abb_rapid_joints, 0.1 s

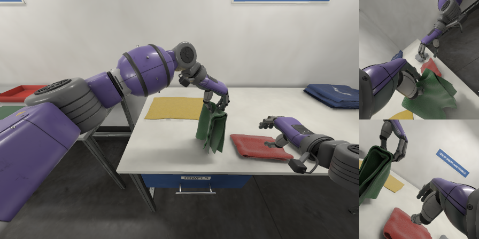R joints 42 98 -36 139 -1 -44 97, 478 -311 965, 50 0 -87, 87 0 50, 46, tips 15 17 124, 21 78 125, 4 77 125, -13 77 122. L joints 116 10 -77 67 107 -63 -38, 556 -134 1019, 3 -13 -99, 0 99 -13, 11, tips 17 -38 122, 21 -64 125, 4 -64 125, -13 -62 121. Torso joints 398. Base. Head 0 40. Camera 182 0 1287, 76 0 -65, 0 -100 0
T_ROB_R: MoveAbsJ [41.8,97.7,-36.1,138.8,-0.5,-44.4,96.7], vmax, fine, tool0;
T_ROB_R: g_MoveTo 45.9;
T_ROB_R: Set_thumb [14.7,16.5,124.2];
T_ROB_R: Set_index [21.4,77.5,125.4];
T_ROB_R: Set_middle [3.8,77.4,125.5];
T_ROB_R: Set_ring [-12.6,77.4,121.8];
T_ROB_L: MoveAbsJ [115.9,9.5,-76.8,67.1,106.6,-62.6,-37.9], vmax, fine, tool0;
T_ROB_L: g_MoveTo 11.5;
T_ROB_L: Set_thumb [17.2,-37.8,122.3];
T_ROB_L: Set_index [21.4,-64.2,124.8];
T_ROB_L: Set_middle [4.4,-64.4,124.6];
T_ROB_L: Set_ring [-12.7,-61.6,121.5];
Set_torso [398.0];
Set_base [0.0,0.0,0.0];
Set_head [0.1,40.2];

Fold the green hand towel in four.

T_ROB_R: MoveAbsJ [41.8,97.7,-36.0,138.8,-0.5,-44.5,96.6], vmax, fine, tool0;
T_ROB_R: g_MoveTo 46.2;
T_ROB_R: Set_thumb [14.8,16.1,124.2];
T_ROB_R: Set_index [21.4,76.8,125.4];
T_ROB_R: Set_middle [3.8,77.2,125.5];
T_ROB_R: Set_ring [-12.5,76.8,121.8];
T_ROB_L: MoveAbsJ [113.8,11.7,-76.2,69.1,106.5,-61.7,-39.4], vmax, fine, tool0;
T_ROB_L: g_MoveTo 0.0;
T_ROB_L: Set_thumb [17.6,-54.2,115.6];
T_ROB_L: Set_index [20.3,-53.0,121.6];
T_ROB_L: Set_middle [3.9,-60.1,123.2];
T_ROB_L: Set_ring [-12.5,-61.3,121.8];
Set_base [0.0,-0.1,0.0];
